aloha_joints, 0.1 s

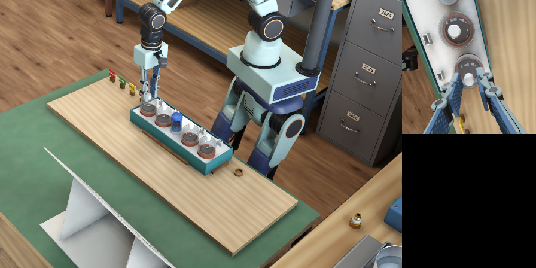R joints 11 22 10 112 -6 46 -101, 473 -16 140, 1 0 -100, 97 24 1, 25. Torso joints 423. Base. Camera 1220 1326 1230, -46 -63 -63, -84 53 9
[0.188, 0.390, 0.183, 1.956, -0.100, 0.798, -1.762, 0.18, 0.423, 0.000, 0.000, 0.000]

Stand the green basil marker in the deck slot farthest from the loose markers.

[0.193, 0.369, 0.186, 1.948, -0.095, 0.826, -1.768, 0.18, 0.423, 0.000, 0.000, 0.000]
